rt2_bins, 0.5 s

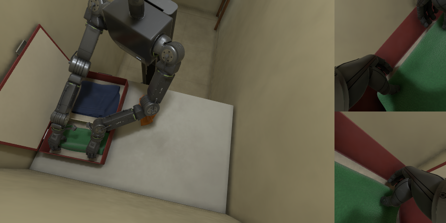R 709 -88 40, 15 3 -99, 97 17 16, 40, tips 13 13 104, 17 66 106, 3 66 105, -11 66 103, -23 67 92. L 629 83 39, 15 3 -99, -97 -17 -16, 40, tips 13 -13 105, 18 -65 105, 3 -66 105, -11 -66 102, -23 -68 91. Base. Camera 545 434 1097, -34 -12 -93, -57 82 10

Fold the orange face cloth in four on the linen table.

0 127 128 132 128 128 128 128 128 128 128 128 128 128 128 128 128 128 128 128 128 128 128 128 128 132 128 128 128 127 128 128 128 128 128 128 128 128 128 128 128 128 128 128 128 128 128 128
